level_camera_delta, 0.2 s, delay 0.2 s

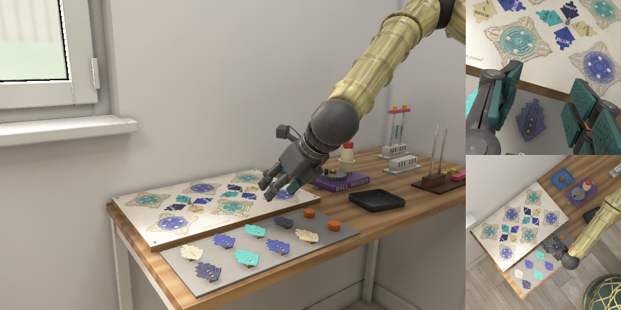R 107 290 772, -35 75 55, 84 -1 55, 57. Base. Camera 390, 0 27 96, 100 0 0

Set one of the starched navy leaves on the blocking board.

R500516500500500500497 B500500500
